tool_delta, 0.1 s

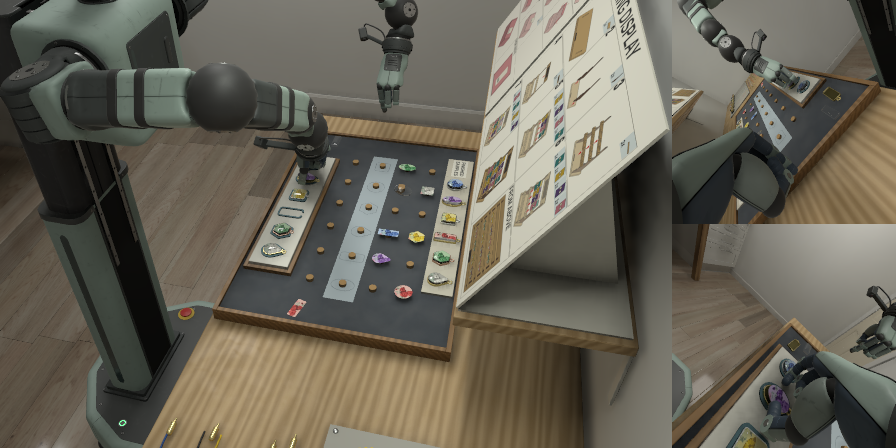R -80 764 1039, -15 99 2, 24 2 97, 14, tips 14 20 91, 15 57 92, 5 37 55, -8 35 49. L 90 721 1228, 0 100 0, 24 0 97, 0, tips 18 -37 68, 15 -40 104, 5 -37 63, -8 -34 56. Base. Camera 805, -2 65 76, 100 3 0

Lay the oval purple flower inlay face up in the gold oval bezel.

R500501498501509500499t500500500i500500500m500500500r500500500 L500500500t500500500i500500500m500500500r500500500 B500500500
